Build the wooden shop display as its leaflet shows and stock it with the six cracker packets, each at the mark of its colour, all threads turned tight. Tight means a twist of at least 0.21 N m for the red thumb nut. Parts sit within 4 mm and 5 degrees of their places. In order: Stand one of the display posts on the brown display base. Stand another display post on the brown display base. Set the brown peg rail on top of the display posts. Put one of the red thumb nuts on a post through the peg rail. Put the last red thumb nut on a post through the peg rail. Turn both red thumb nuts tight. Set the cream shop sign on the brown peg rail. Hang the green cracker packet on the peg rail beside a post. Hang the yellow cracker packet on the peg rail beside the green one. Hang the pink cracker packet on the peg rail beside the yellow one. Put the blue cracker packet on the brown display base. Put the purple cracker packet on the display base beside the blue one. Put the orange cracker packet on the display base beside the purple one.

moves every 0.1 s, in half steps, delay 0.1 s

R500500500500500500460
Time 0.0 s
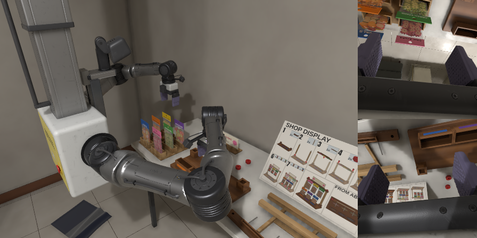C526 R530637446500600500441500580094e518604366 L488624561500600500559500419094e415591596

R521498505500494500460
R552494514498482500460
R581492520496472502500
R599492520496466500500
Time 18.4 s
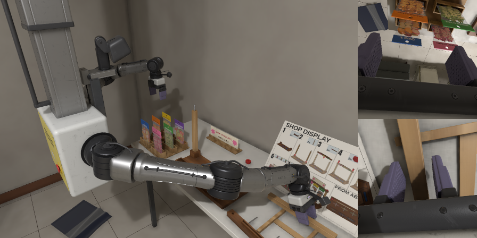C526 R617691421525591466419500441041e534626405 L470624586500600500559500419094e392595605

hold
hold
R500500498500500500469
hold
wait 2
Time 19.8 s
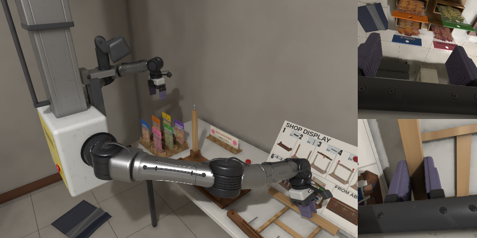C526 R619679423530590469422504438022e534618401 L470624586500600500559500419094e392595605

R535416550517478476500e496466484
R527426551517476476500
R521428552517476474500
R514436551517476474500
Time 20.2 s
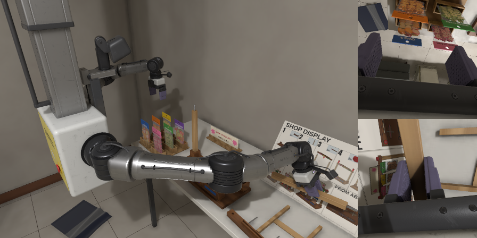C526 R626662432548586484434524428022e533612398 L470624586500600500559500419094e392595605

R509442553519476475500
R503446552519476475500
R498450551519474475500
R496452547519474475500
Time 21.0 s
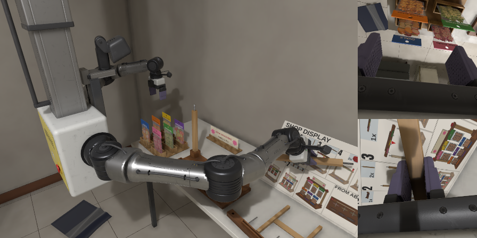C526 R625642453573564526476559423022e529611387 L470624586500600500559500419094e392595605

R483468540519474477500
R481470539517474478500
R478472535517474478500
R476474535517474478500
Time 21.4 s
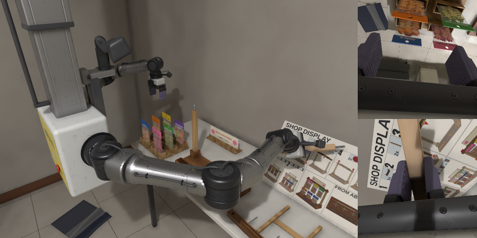C526 R622635461575546546501570429022e528613382 L470624586500600500559500419094e392595605

R476476531519474477500
R474478532519472477500
R475482527517474478500
R484490516510484487500
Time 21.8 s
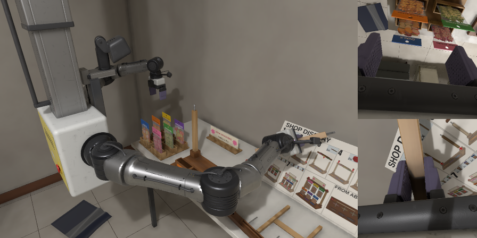C526 R617630468571527565525577441022e526615379 L470624586500600500559500419094e392595605

hold
hold
hold
R487494512507490491500
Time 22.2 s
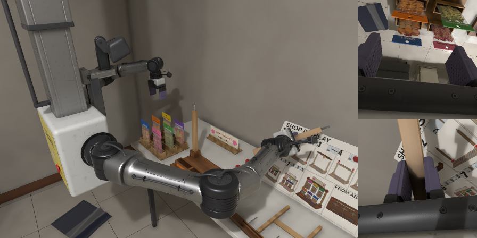C526 R615630469569523569530577445022e526615379 L470624586500600500559500419094e392595605

R476490521514478482500
R469488522519474477500
R470486518519474477500
R468494518517472478500
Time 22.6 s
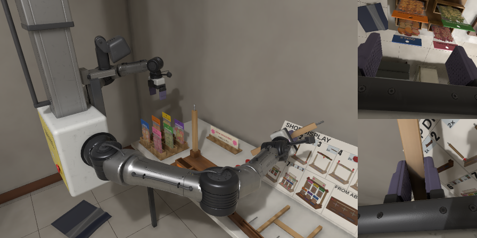C526 R611627472560507580547578458022e526612378 L470624586500600500559500419094e392595605

R466492516517472478500
R466496514517474478500
R465498510517474478500
R465500508517472478500
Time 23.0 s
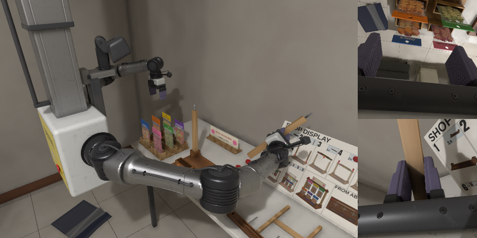C526 R604626476544489589565572477022e526612379 L470624586500600500559500419094e392595605

R464500504519472477500
R466502502520472479500
R466504502518474480500
R464506501517474478500
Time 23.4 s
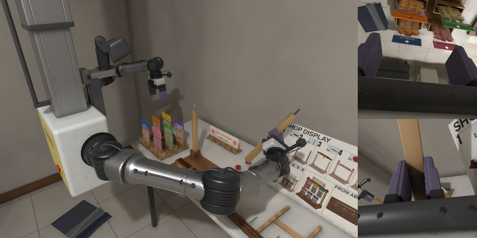C526 R596627476523472593578563500022e528616382 L470624586500600500559500419094e392595605

R463508497519474477500
R463512493519472477500
R463514491517472478500
R464514488517472478500
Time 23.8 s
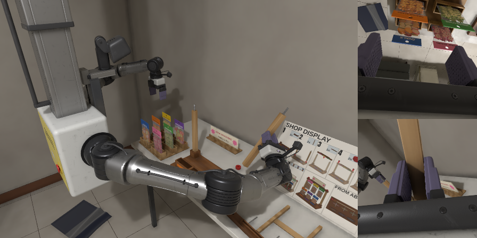C526 R589629475499458591585548523022e529620386 L470624586500600500559500419094e392595605

R464516486517474478500
R464518482519474477500
R463520480519474477500
R465520478518474480500e508516529
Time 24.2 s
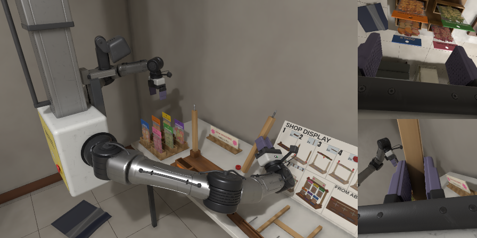C526 R581632472476449583585530544022e531625391 L470624586500600500559500419094e392595605

R467522480516476480500
R476524483512480484500
R485524490509486491500
R493520495503494496500
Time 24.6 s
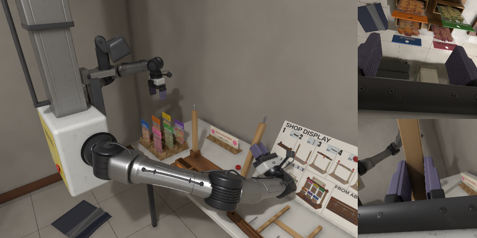C526 R576636469458446573580516557022e532627395 L470624586500600500559500419094e392595605

R496516500
R500510500
hold
hold
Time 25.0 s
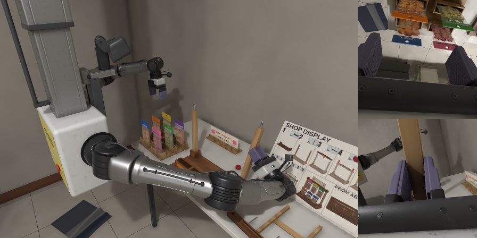C526 R575640468455446571579514560022e532630397 L470624586500600500559500419094e392595605

hold
R500502502
R500506502
R500510504
R502508504
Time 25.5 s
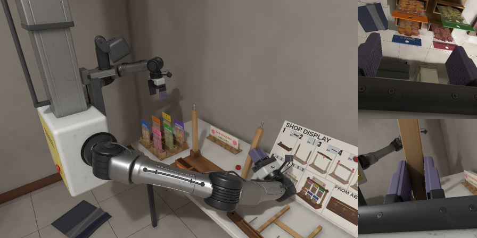C526 R575641468455446571579514560022e532630398 L470624586500600500559500419094e392595605

hold
R504500501
R504500500
R506502499
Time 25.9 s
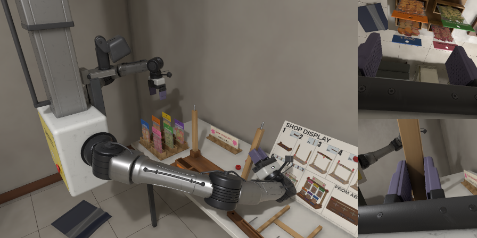C526 R575642469455446571579514560022e532631399 L470624586500600500559500419094e392595605

R506502499
R502502500500500498500
R496502500501500494500
R490504501501500490500
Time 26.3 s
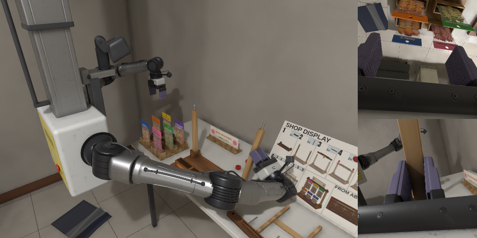C526 R576642468455446571579513560022e532631400 L470624586500600500559500419094e392595605

R488504501499500488500
R488504501499502490500
R490504501499502490500
R490504501499500490500
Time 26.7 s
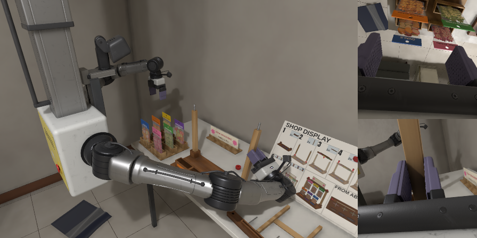C526 R573643469453449572580509559022e532630398 L470624586500600500559500419094e392595605

R488504503499500490500
R488506501499500490500
R490504501501500492500
R490506501501500492500
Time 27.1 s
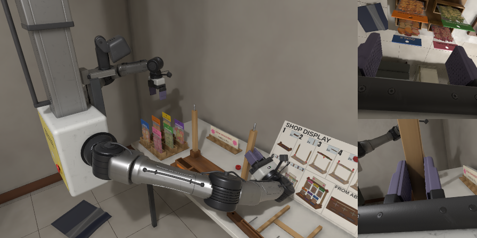C526 R571644469450453572580505559022e532630397 L470624586500600500559500419094e392595605

R490506503499500492500
R490506503499500492500
R490506501499500494500e504492501
R492508501501500494500
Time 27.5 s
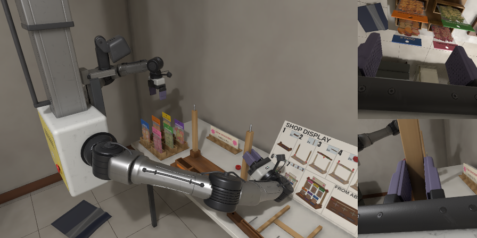C526 R569646469447456573580502559022e532629396 L470624586500600500559500419094e392595605

R494510501
R494512503500500496500
R496512502
R498512502
